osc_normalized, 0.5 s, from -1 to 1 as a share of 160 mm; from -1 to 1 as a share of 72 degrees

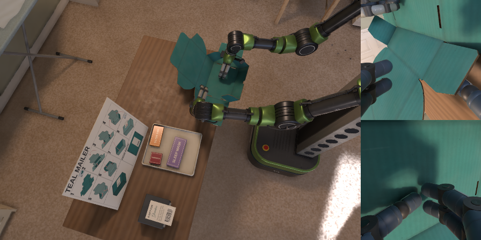R 594 -5 21, 9 51 -86, 0 86 51, 0, tips 0 -8 145, 12 9 147, -12 9 146. L 685 168 72, 13 -87 -47, 32 49 -81, 66, tips 0 43 145, 12 -40 147, -12 -41 147. Base. Camera 602 766 1197, 11 -36 -93, -96 -27 -1

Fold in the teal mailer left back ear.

[0.000, 0.000, 0.000, 0.000, 0.000, 0.000, 0.44, 0.000, 0.000, 0.000, 0.000, 0.000, 0.000, 0.000, 0.000, 0.000, -0.241, -0.239, 0.122, 0.002, 0.060, -0.002, -0.05, 0.000, 0.000, 0.000, 0.000, 0.000, 0.000, 0.000, 0.000, 0.000, 0.000, 0.000, 0.000]
